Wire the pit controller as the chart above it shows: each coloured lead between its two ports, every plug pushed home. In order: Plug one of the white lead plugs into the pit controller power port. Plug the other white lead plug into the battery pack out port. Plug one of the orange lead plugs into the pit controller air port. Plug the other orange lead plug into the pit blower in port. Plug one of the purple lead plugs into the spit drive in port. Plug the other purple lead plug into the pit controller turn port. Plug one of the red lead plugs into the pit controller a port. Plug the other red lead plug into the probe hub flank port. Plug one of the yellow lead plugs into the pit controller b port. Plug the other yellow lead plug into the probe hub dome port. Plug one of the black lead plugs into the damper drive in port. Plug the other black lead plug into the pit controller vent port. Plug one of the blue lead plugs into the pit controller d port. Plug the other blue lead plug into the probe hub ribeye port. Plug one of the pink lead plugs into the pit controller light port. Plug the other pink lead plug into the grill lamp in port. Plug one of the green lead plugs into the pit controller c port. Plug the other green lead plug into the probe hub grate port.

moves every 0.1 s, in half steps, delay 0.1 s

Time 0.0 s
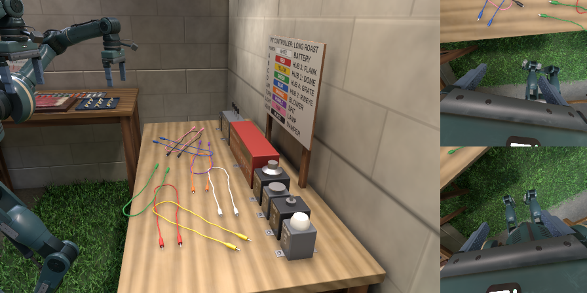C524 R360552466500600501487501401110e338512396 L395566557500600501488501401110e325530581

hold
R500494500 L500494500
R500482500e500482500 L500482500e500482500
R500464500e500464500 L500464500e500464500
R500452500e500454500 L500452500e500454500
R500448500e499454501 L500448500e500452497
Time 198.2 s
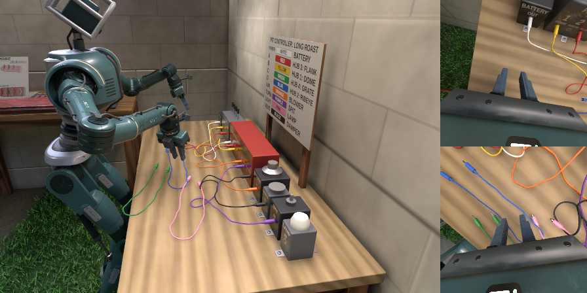C524 R463629513513594531592500461026e423572426 L457617643540591508519500402026e374596670

R491500596507452498500
R493502598507456498500
R492502602506458500500
R489504602506462500500e556522583
R490516598504466498500e548520583
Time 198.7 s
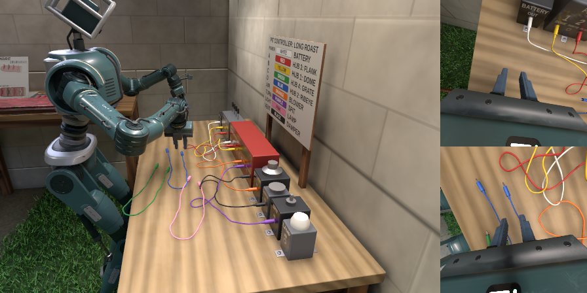C524 R461630540499592539600500503026e440581444 L457617643540591508519500402026e374596670

R491528585503474500500
R493528560503486500500
R495522537
R498512517
hold
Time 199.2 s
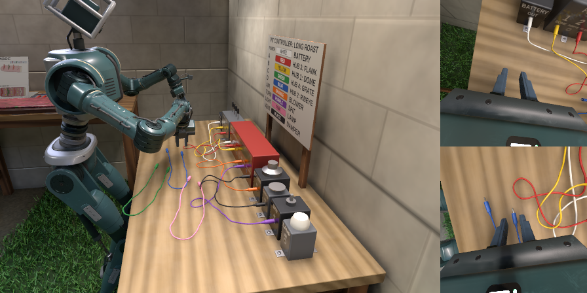C524 R459636557492591540598500519026e448587461 L457617643540591508519500402026e374596670

hold
R500500497
hold
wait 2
R500508500
R500518500
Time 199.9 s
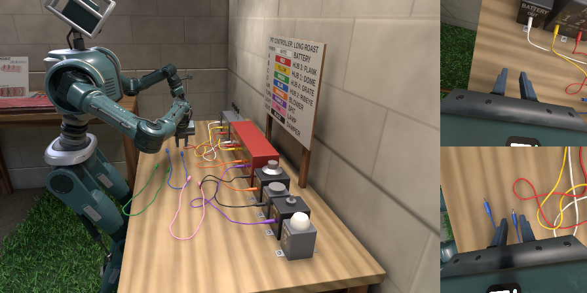C524 R459636557493591540598500518026e448587461 L457617643540591508519500402026e374596670

R499528499
R500532497
R500532497
R500528500
R499520501
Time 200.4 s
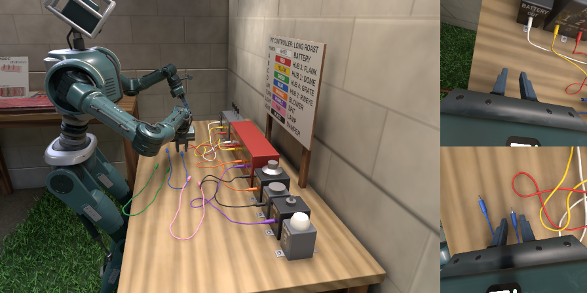C524 R459643556493591540598500518026e447590461 L457617643540591508519500402026e374596670

R500514500
hold
R500502500499502501500
R500500500499502501474
R500498500500500500500
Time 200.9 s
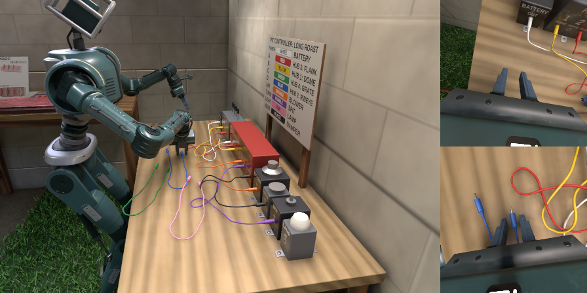C524 R459646556493591540598500518026e446592461 L457617643540591508519500402026e374596670

hold
hold
hold
hold
R501484499
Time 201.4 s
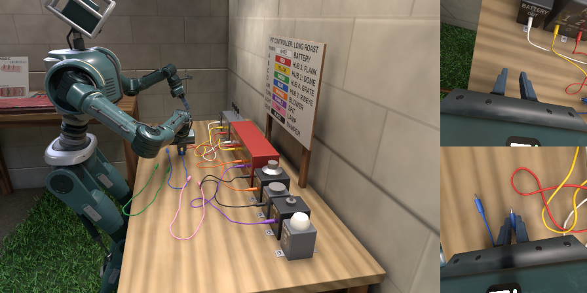C524 R459646556493591540598500518011e446591461 L457617643540591508519500402026e374596670

R501464499500502500500
R503438497500514500500
R507426493500530500500
R528440479500544500500
R549468466499554501500
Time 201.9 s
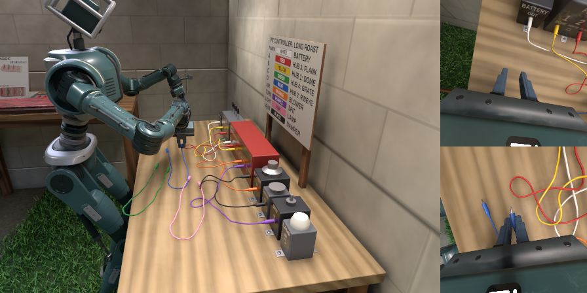C524 R460634556497591541600500507011e447587460 L457617643540591508519500402026e374596670

R562488460500558500500e492486471
R567496458500560500500
R565500460500562500500
R562500460500562500500
R562500460500562500500
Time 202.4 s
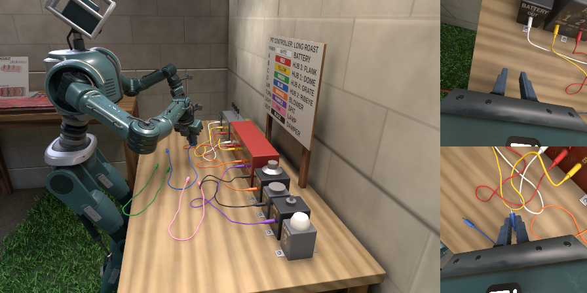C524 R475630545518591536589500455011e445584453 L457617643540591508519500402026e374596670

R563500463500562500500
R565500463500562500500
R568500463500560500500
R572500461499556499500
R575504461499552499500
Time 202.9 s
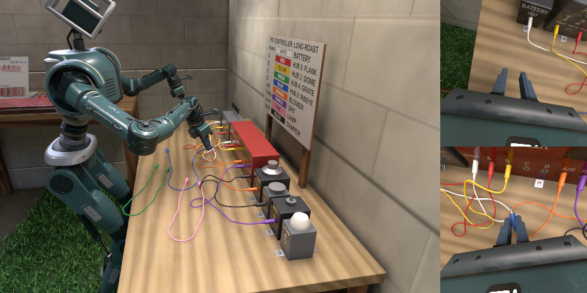C524 R492630535535591521550501414011e445585454 L457617643540591508519500402026e374596670

R574520471500544500500e514500526
R569536485500532500500
R552534497499516499500
R533526503
R516512504
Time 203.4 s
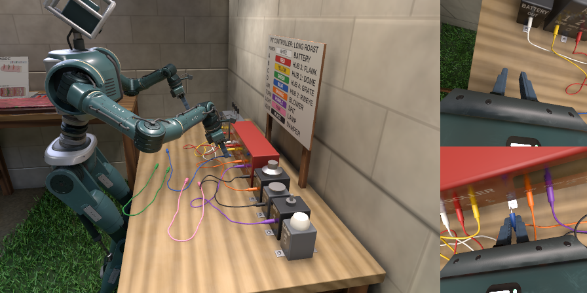C524 R510635528540592507518500402011e449586461 L457617643540591508519500402026e374596670

hold
hold
hold
hold
R506500500
R510500501
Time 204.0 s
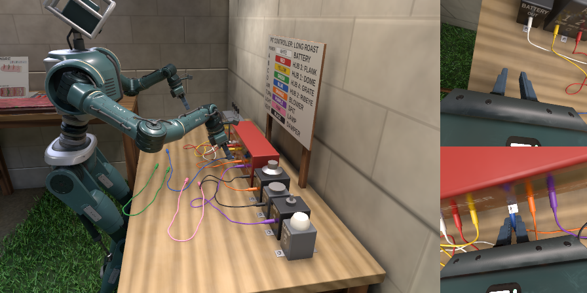C524 R512637528540591507518500402011e449587462 L457617643540591508519500402026e374596670

R514500502
R519500504
R520500505
R526498505
R527500506501500499500
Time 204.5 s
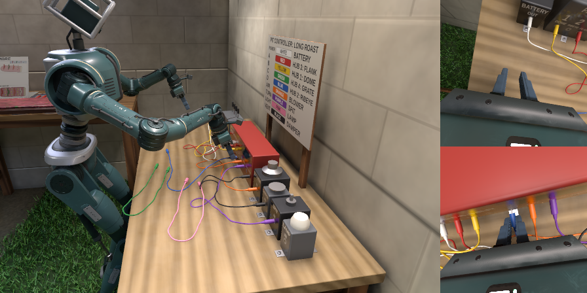C524 R517637529539592507518500402011e450587465 L457617642540591508519500402026e374596670

R526500505
hold
R514500502
R507500501
R499500499
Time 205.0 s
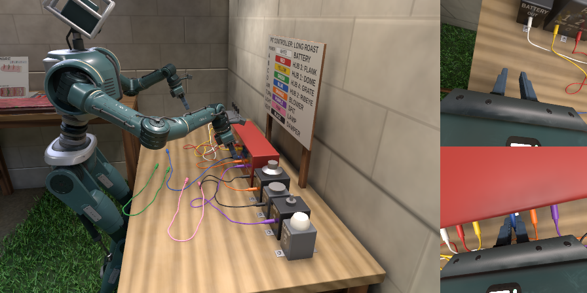C524 R518637529538592507518500402011e451586467 L457617642540591508519500402026e374596670

R497500500
R497500500
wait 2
R501500501
R504500501500500500515
hold
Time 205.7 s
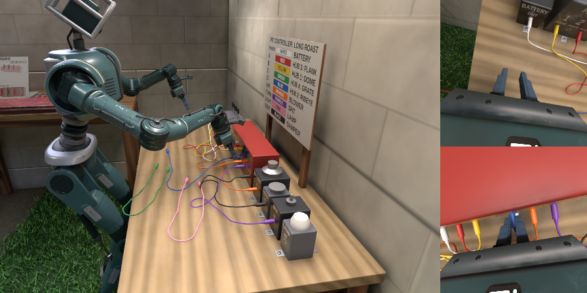C524 R518637529540591507518500402011e450587466 L457617643540591508519500402026e374596670

hold
hold
R499496499
R489484498
R474470498500498500500
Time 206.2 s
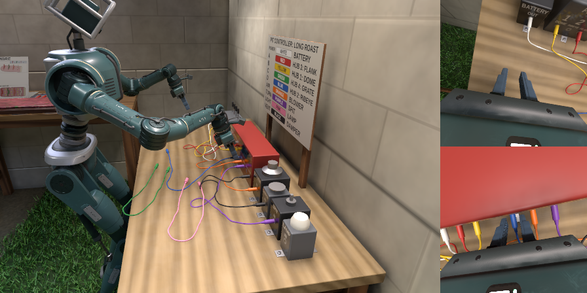C524 R518636529540591507518500402026e450586465 L457617643540591508519500402026e374596670

R453460500500482500500
R436458503500464500500e486480451
R424470508500450500500e483480448
R417484515500442500500
R417492518499438501500
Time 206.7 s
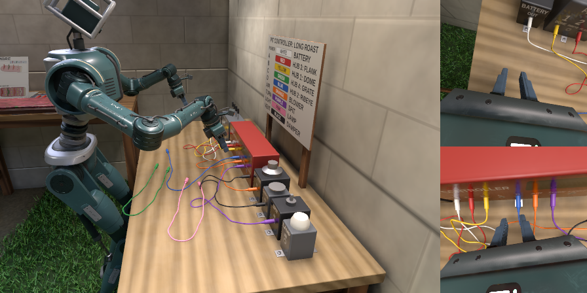C524 R505628530538591516540500408026e448583456 L457617643540591508519500402026e374596670

R421494516499436501500
R423494515501434501500
R424494516501434501500
R427494516500434500500
R427494519500434500500
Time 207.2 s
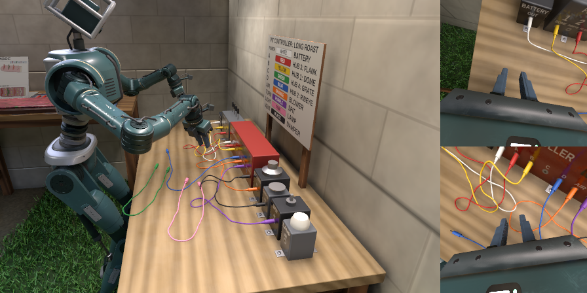C524 R482625535520591535587500451026e442581447 L457617642540591508519500402026e374596670

R426494521500434500500
R424494519499436501500
R420492521499438501500
R416492525501440501500
R414492527501450501500
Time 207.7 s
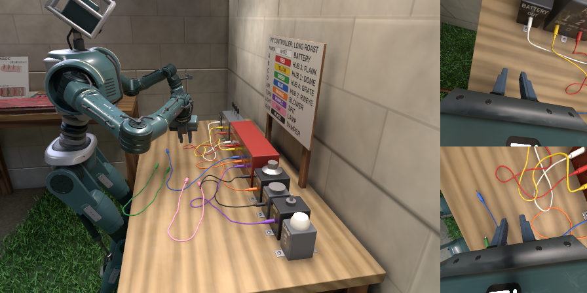C524 R461624541497592540600500509026e443581448 L457617643540591508519500402026e374596670

R419492522500462500500e513498518
R435494516500478500500
R456496511
R478498506
hold
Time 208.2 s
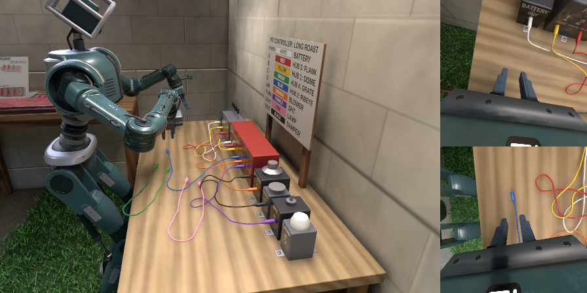C524 R445622546487591539595500532026e445582451 L457617643540591508519500402026e374596670

hold
hold
B500502500
B500509500
B500517500
B500524500
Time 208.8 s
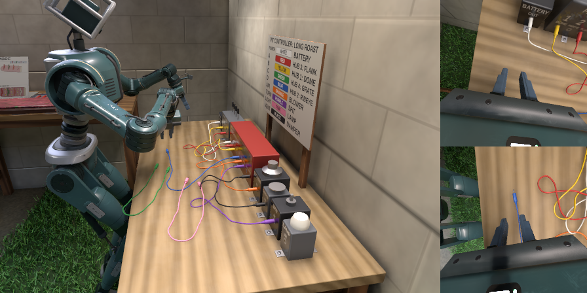C524 R444622548487591539595500532026e444582454 L457617644540591508519500402026e373596673

B500528500
B500529499
B500526499
B500520500
B500511500
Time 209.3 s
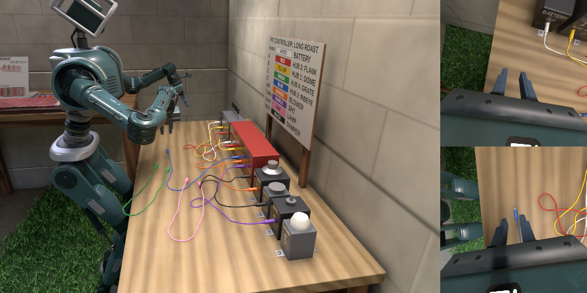C524 R442622561487591539595500532026e442582466 L454617658540591508519500402026e371596685

hold
hold
hold
hold
hold
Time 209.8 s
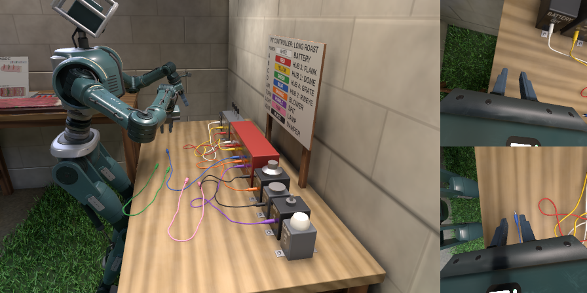C524 R441622564487591539595500532026e442582468 L454617660540591508519500402026e371596687

hold
R501512499
R500528497
R500550494
R501562493
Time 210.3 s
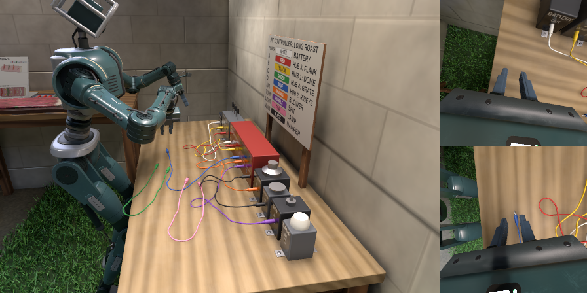C524 R441625564487591539595500532026e441583468 L454617660540591508519500402026e371596687

R501552496
R500534497
R501516499
hold
R500500500
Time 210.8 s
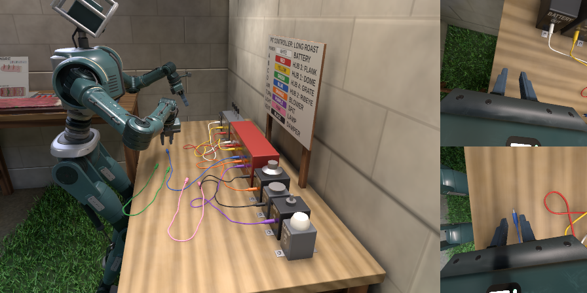C524 R441636562487591539595500532026e438587467 L454617660540591508519500402026e371596688

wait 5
R501500499
hold
hold
hold
R500508500
R500518500500502500500
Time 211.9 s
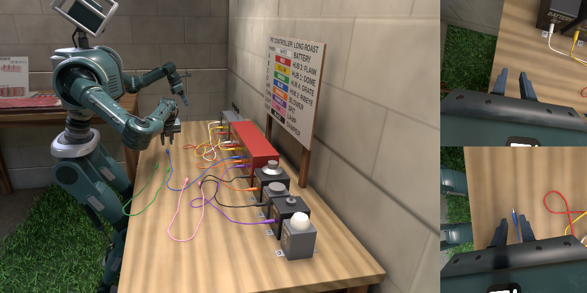C524 R441636562487591539595500532026e438587467 L454617660540591508519500402026e371596687

R499526501
R500530503500502500500
R500530503
R499528501
R500522500
